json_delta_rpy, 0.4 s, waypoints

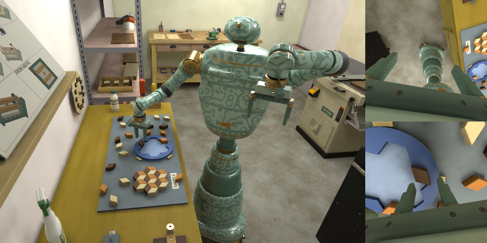R 257 -466 77, 0 0 -100, 1 -100 0, 43. L 482 200 502, 0 0 -100, 0 -100 0, 110. Base. Camera 1299 205 935, -80 -31 -52, -39 92 4

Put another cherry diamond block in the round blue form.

{"right": {"position": {"x": -120.7, "y": -91.3, "z": 5.2}, "rotation": {"roll": 0.2, "pitch": 0.0, "yaw": -0.4}}, "left": {"position": {"x": -0.7, "y": -0.3, "z": 0.3}}}
